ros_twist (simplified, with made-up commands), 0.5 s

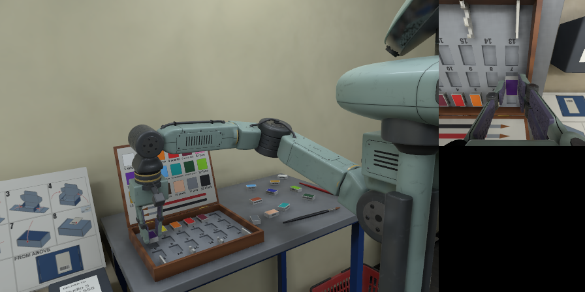R 574 440 56, 14 2 -99, -12 99 0, 24. Base. Camera -176 548 422, 90 -38 -20, -40 -92 -6

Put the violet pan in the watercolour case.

twist: {linear: {x: -0.004, y: 0.000, z: -0.021}, angular: {x: 0.00, y: 0.00, z: -0.02}}
gripper: {position: 0.014}
cmd_vel: {linear: {x: 0.000, y: 0.000}, angular: {z: 0.000}}
